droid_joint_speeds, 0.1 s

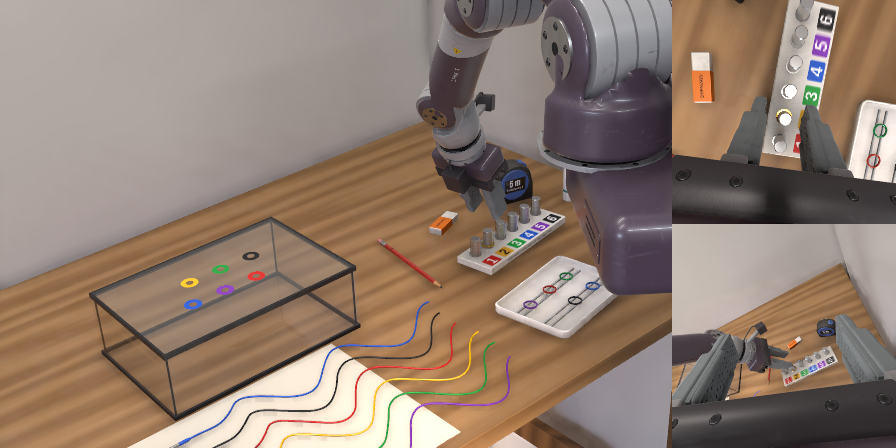R joints -9 2 58 96 -48 -52 -139, 500 10 395, 63 69 -37, 59 -73 -36, 94. L joints 18 52 68 25 47 29 80, 538 256 83, 31 -28 -91, -66 -75 0, 34. Torso joints 831. Camera -928 407 864, 88 5 -48, 1 -100 -7

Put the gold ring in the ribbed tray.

[0.00, 0.01, 0.00, -0.01, 0.00, 0.00, 0.01, 0.00, -0.03, 0.34, -0.10, -0.17, 0.06, -0.01, -0.13, 0.64, -0.001]
